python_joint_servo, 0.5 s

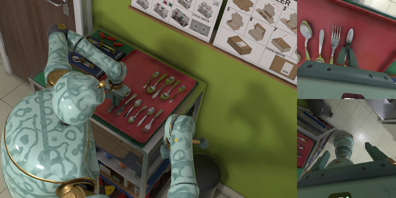R joints 132 38 -99 116 -96 110 -140, 387 -142 1151, 0 0 -100, 0 -100 0, 110. L joints 86 91 -101 134 100 -88 -67, 304 382 895, 0 1 -100, -67 74 1, 11. Torso joints 322. Base. Camera 74 -727 2225, 22 62 -75, 96 -26 7
right.servo_j([2.298, 0.672, -1.728, 2.018, -1.679, 1.917, -2.451])
right.gripper.move(0.110)
left.servo_j([1.504, 1.586, -1.762, 2.330, 1.746, -1.541, -1.169])
left.gripper.move(0.011)
torso.move(0.322)
base.move(0.000, 0.000, 0.000)

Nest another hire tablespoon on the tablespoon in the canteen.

right.servo_j([2.298, 0.670, -1.727, 2.017, -1.679, 1.917, -2.450])
left.servo_j([1.622, 1.769, -1.594, 2.297, 2.065, -1.773, -1.029])
left.gripper.move(0.007)
